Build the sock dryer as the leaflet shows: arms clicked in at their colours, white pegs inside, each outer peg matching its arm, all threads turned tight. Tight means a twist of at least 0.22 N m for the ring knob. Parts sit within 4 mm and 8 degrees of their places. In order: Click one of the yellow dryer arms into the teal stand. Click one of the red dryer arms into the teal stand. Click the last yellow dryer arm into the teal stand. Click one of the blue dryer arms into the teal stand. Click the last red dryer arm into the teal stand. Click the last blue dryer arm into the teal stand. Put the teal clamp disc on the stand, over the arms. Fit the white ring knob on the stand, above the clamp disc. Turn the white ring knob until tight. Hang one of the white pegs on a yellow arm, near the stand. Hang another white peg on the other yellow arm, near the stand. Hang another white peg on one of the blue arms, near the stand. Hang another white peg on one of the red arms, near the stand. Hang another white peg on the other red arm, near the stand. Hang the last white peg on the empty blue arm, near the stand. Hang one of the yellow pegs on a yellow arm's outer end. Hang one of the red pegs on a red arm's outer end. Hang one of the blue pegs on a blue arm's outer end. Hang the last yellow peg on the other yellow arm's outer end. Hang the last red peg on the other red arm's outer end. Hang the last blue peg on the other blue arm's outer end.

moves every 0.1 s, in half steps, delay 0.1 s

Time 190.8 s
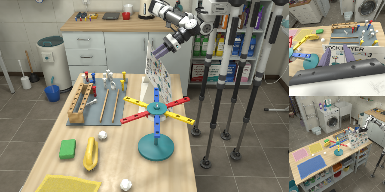C535 R514642548420556480476500597040e521607639

B501484500
B501490500
B501495500
B504494500
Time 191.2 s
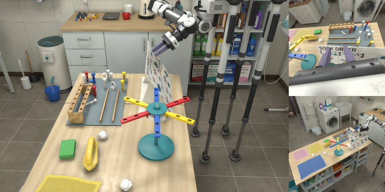C535 R513642554420556480476500597040e520607647

B510487499
B518478499
B521474499
B519477500
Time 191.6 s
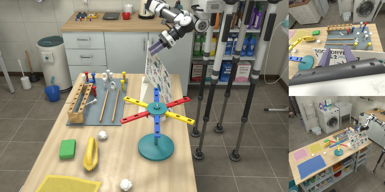C535 R507642560419556480477500597040e516607652

B511486500
hold
hold
hold
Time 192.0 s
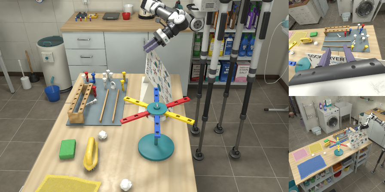C535 R503642566420556480476500597040e510607658

hold
hold
hold
hold
R490500503502488496510
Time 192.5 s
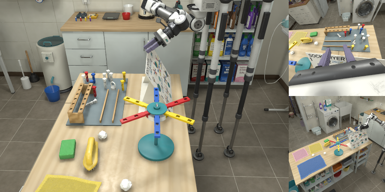C535 R503642565419556480476500597040e510607658

R476502505503474492500
R459504510506456485500
R447510516510442481500
R438526521510436483500
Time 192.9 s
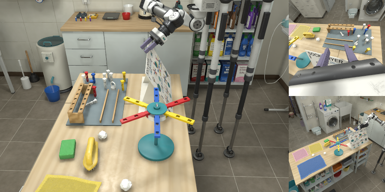C535 R498643566428562468459500591050e507609669

R436542523512438485500
R448546520515438486500
R465542514517436486500
R475540511519434488500
